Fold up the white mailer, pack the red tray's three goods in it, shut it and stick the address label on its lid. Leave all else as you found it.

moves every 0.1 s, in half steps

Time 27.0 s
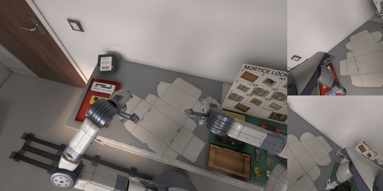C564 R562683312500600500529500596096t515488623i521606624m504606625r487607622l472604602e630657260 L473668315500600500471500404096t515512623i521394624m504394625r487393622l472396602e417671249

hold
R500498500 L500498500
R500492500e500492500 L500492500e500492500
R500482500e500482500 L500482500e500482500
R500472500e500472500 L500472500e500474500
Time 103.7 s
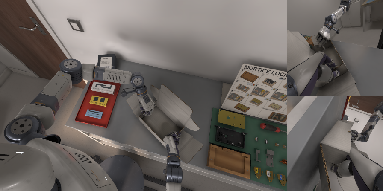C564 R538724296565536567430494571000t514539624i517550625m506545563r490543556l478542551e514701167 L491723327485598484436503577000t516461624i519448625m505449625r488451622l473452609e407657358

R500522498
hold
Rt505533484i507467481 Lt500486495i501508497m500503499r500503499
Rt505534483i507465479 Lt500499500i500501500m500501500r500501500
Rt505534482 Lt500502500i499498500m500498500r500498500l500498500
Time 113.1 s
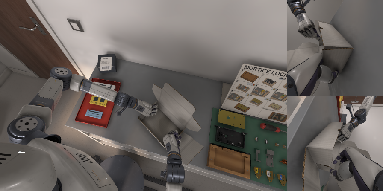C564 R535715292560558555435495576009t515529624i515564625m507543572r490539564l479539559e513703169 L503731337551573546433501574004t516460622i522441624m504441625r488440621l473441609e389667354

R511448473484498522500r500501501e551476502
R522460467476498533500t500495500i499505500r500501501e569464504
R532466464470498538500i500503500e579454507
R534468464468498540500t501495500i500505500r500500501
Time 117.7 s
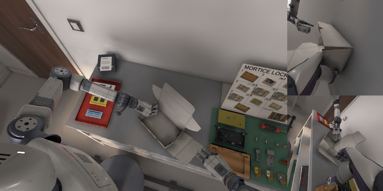C564 R563703258499596527437479575070t515504625i521589625m504589625r487587622l473587610e539681165 L503731337551573545433501574004t516460622i520441624m504441625r488441621l472441609e389667354

R508540503512498501500t500504500i500495500m500495500r500496500l499499500
R503550510512498501500t500504500i500495500m500495500r500496500l499501499
R502558514512498501500t500504500i500495500m500495500r500496500l499502498
R493544523517496506500t500504500i500496500m500496500
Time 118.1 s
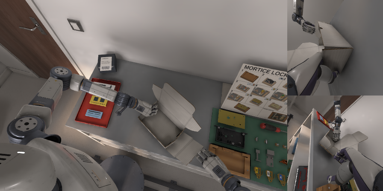C564 R564714260498593536436472571059t515509625i521582625m504583626r487582622l473584611e534687166 L503731337551573545433501574004t516460622i520441624m504440625r488440621l473441609e389667354

R480522535519494512500t500504500r500499500
R463500549518494514500t500506499i501500500m499500500l500499500
R451484560514494513500t500502499i501509501m500506501l500498500
R444476569509494511500t500501500i501512502m500507502 Lt503473486m501507496r500502500
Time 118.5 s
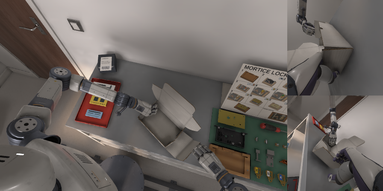C564 R557713269488587548437456563047t515515624i521575625m504578624r487581622l473584609e530693172 L502731338551573546433500574004t516461622i520442624m504441625r488441621l473441609e389667354

R446468569507496507500i501510501m500505501
R447474563505498506500i500503500m500503501 Lr500503499
R450486558i500498500m500501500 Lt504473487r500504499l500502499
R456500555502500502500
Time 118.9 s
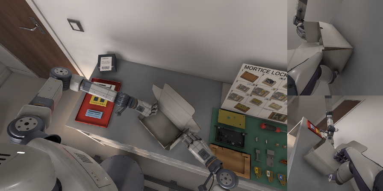C564 R545708282483584551437451561053t515514624i521583625m504582626r487581622l472583609e530697179 L503731337551573546433500574004t515460622i520442624m504441625r488441621l472441609e389667354

R458510553m500499500
R463522545
R468532538
R475538529496502496500m500499500
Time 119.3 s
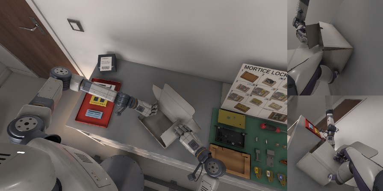C564 R537712292483584552438450560051t515514624i521579625m504581626r487581622l472583609e527701185 L503731337551573546433500574004t515460622i520442624m504441625r488441621l472441609e389667354

R481540524489504491500i500501500
R486536518484506482500i500502500
R491536511481508474500
R498534504480510468500 Lr501505498l501501500
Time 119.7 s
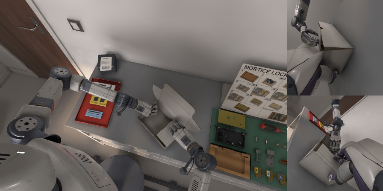C564 R534720295496590543435465567052t515514624i521581625m504581626r487581622l472583609e527701186 L503731337551573546433500574004t515460622i520442624m504441625r488441621l472441609e389667354

R506532499484512466500m500499500r500499500e497502494
R510532499490512465500i500499500
R514532498496510464500t500501500i500500499m500498500l500498500
R516534500498506462500t500505500i500497500r500495500l500495500
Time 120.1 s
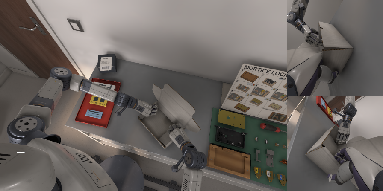C564 R536726294522591535435487575052t515514624i521583625m504580626r487580622l472582609e526702185 L503731337551573546433500574004t515460622i520442624m504441625r488441621l473441609e389667354

R516536502500502462500t500508499i500495500m500498499
R511528505501500472500m500498499r500496500l500496500
R506514503t500506499i500495500m500497499r500497500l500497500
Rt500505500i500494500m500497500r500497500l500497500
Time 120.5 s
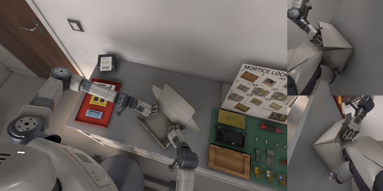C564 R539731295540585535434500575042t515522623i521579625m504577625r487575622l472577609e523703183 L503731337551573546433500574004t515460622i520442624m504441625r488441621l473441609e389667354

Rt500506500i500494500m500496500 Lt505473487m500507497
Rt500506499i500493499m500496500r500497500l500497500
Rt500507499i500492499m500495500r500497500l500496500
Rt500508498i500492499m500495499r500496500l500496500
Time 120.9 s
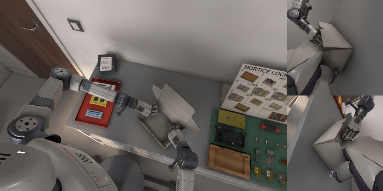C564 R539731295540585535434500575029t516529623i521574625m504573625r487571622l472573609e524703183 L503731337551573546433500574004t515460622i520442624m504441625r488441621l473441609e389667354

Rt501507498i500492499m500495499r500497500l500497500
Rt501507498i500492499m500496499r500497500l500497500
Rt501506499i499492499m500496500r500497500l500497500
Rt500506499i499492499m500496500r500497500
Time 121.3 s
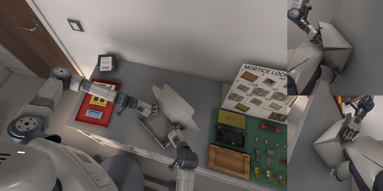C564 R539731295540585535434500575018t516536621i521570625m504569624r487567622l472569609e524703184 L503731337551573546433501574004t515460622i520442624m504441625r488441621l473441609e389667354

Rt500508498i499491498m500495499l500498500
Rt501510497i500490498m500494499r500497500l500497500
Rt501511497i500489498m500494499
R504500502t501512496m500494499
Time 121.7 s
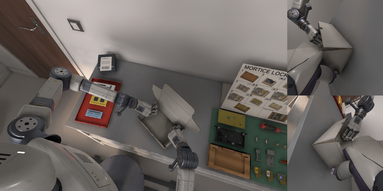C564 R539731295540585535434500575014t516537622i521567625m504566625r487565622l472566609e524703183 L503731337551573546433501574004t515460622i520442624m504441625r488441621l473441609e389667354

Rt501514495i499489497m500494498r500496499l501498500
Rt501515494i499489497m500493498l501497500
R502498504t502516494i499489497r500496499
R502496504t502516493
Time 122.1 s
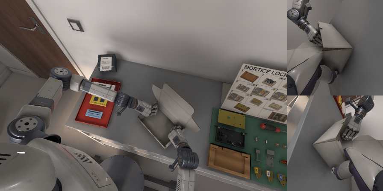C564 R540730295540585535434500575006t516540621i520561624m504562624r487562621l473563609e524703184 L503731337551573546433500574004t515460622i520442624m504441625r488441621l473441609e389667354

R500496504t502517493i500492498m500495499r501497499l500499500 Lt506473487i500513495r500505498l500501500
R498496502t502518492i500492498m500495499r501497499l500498500
R498496502t502519491i500491497m500494498
Rt503521491i500490497m501493498l500498500
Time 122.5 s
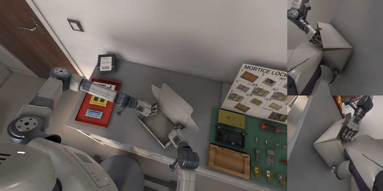C564 R540729295540585535434500575004t516541621i521560624m504561624r488561621l473562609e524703184 L503731337551573546433501574004t516460622i520442624m504441625r488441621l473441609e389667354

R500498502502500500500t503522489i500489496
R500496502t503524488i500488496m501492497
Rt503525488i499487496m500491497r500496499
Rt503525487l500498499
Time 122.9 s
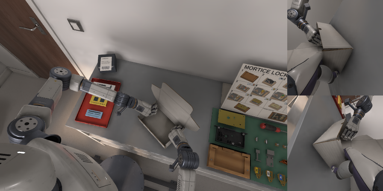C564 R540729295540584535434500575004t516541622i521560625m504560625r488561621l473562609e524702183 L503731337552572546433501574004t516460622i520442624m504441625r488441621l473441609e388667354

Ri499487495
Rt503526487m500491496
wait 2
R500506502504500496500
R500512502509500489500 L502516498504500496500
R498514500515500486500 L504516498506502495500
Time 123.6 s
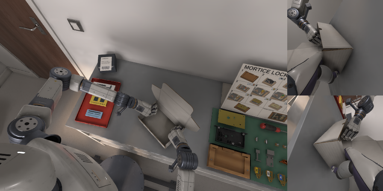C564 R540730295543582538434501575003t516541622i521559625m504560625r488561621l472561609e523703182 L503731337552572546433501574004t516461623i520442624m504441625r488441621l473441609e388668354

R498516500516500484500 L504516496
R498516500516502484500 L504518496506502495500
R498518502514502482500 L504518496505502493500t504472486r500503499l500501500
R498522502514500482500e465508480 L502522496507502489500
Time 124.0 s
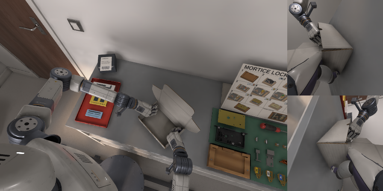C564 R540731295552573545435500576004t517540622i521559624m504559625r488560621l473560609e518704177 L503731337552572547433500574004t516461623i520443624m504442625r488442621l473441609e389668354

R498530500516498480500i499486494r500497499e463508476 L501528494512504482500
R498538498518498478500t502527486r500497499 L501536494518504480500
R498546498519496476500 L499544494520502478500
R498548498518494478500 L498546496518504480500
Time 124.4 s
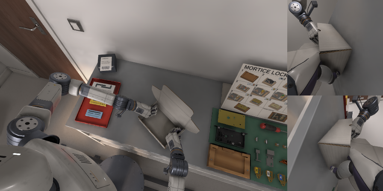C564 R539730295558565549436499577004t520538623i522557624m504558624r488558621l473560608e513705176 L503730336556565551432500574004t517464624i520445623m504444624r488443621l473442609e386674350

Rr500497499 Lt503469485
R502548498503494490500 L502542500507506489500r500502500
R502540498494492497500 L502534500496504496500
R502526498490492503500 L504522502490504501500
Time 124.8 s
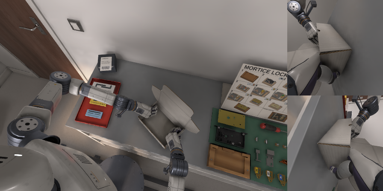C564 R539730295556568547436499577004t518538623i521556623m504557624r487558621l473560608e514705176 L503731336553569550432498574004t514463623i520445623m504444624r487443621l473442609e388671352

R504514502493494507500 L506508503490506503500r501503499
R504508502497496506500 L506504503492504503500t506470485
hold
R500508500502498500500 L502506500500502498500
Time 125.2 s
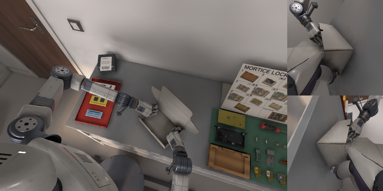C564 R540731295552573545434500575004t517539623i521557624m504558624r487558621l473560608e518704177 L503731336551574545434500575004t514463623i520444623m504443623r488443621l473442609e390666355

hold
hold
hold
R500500502 L502498500
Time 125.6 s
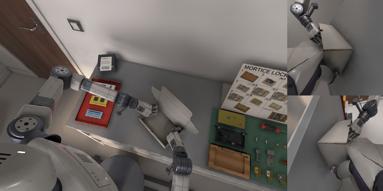C564 R540731295552573546434500575004t517539623i521557624m504558624r487558621l473560608e518704177 L503731336551573545434500575004t514462623i520444623m504443624r488443621l473442609e390666355

R499494506 L500492502
R497492525500494500500 L493490513500494500500
R495494543500488500500e515506543 L483494524500488500500t504471486m501506497
R494496551500486500500 L477498531500488498500
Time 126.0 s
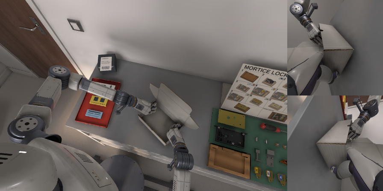C564 R539729301549573548430500571004t518539623i521557624m504558624r487558621l473560608e521704182 L501729340549573548430500572004t514462623i520444623m505443624r488443621l473442609e387666355

R492498555500486500500 L478500533498486498500
R492498555500486500500 L478498533498486500500
R494498551500488500500 L479498531500486500500
R495498531500492502500 L488500516
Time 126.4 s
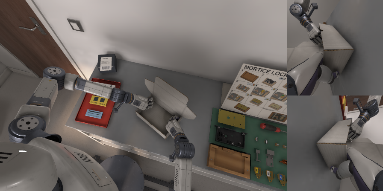C564 R538729312545573552424501565004t518539623i521557624m504558624r487558621l473560608e525704193 L496729347544573552424500565004t514462623i520444624m505443623r488443621l473442609e381666353

L496500504
hold
hold
B500499501
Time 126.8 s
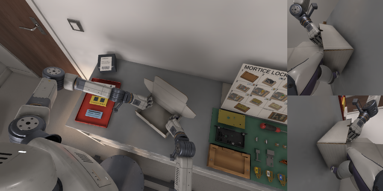C564 R538728312544573552423500564004t518539623i521557624m504558624r487558621l473560608e526704194 L496729348544573552424500565004t514462623i520444624m505443623r488443621l473442609e381666353

B502494508
B507484520
B512472534
B516461547
